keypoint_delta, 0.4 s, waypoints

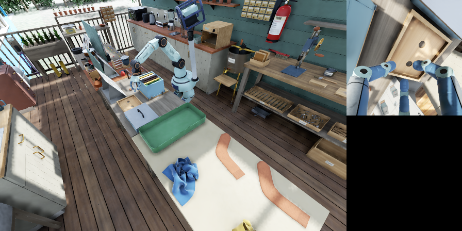R -433 832 1247, -20 96 -17, -78 -26 -57, 37, tips 0 -26 147, 23 14 147, -23 14 147. Base. Camera 984, -3 70 71, 100 5 0

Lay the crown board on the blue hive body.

R491629493518502516509509510t500500500i500500500m500500500 B500500500
